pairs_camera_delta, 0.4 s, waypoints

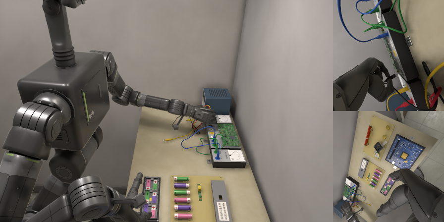R -64 236 731, 33 -22 92, 16 97 17, 96, tips 15 -12 123, 21 106 124, 4 106 125, -13 107 122, -28 104 102. L 242 39 1379, 65 2 76, -70 -38 61, 1, tips 19 -34 107, 19 -55 108, 7 -45 64, -10 -43 57, -21 -42 51. Base. Camera 835, 1 -85 -52

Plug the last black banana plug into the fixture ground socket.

R: position x=+0 y=+0 z=+0 | L: position x=+0 y=+2 z=+1 rotation rx=+2.5 ry=+0.8 rz=-1.3 grip=-1 thumb thumb_x=+1 thumb_y=-5 thumb_z=-3 index index_x=+1 index_y=+4 index_z=-2 middle middle_x=+0 middle_y=+0 middle_z=+0 ring ring_x=+0 ring_y=+0 ring_z=-1 little little_x=+0 little_y=+0 little_z=-1 | base forward=+0 left=+0 turn_left=+0.0
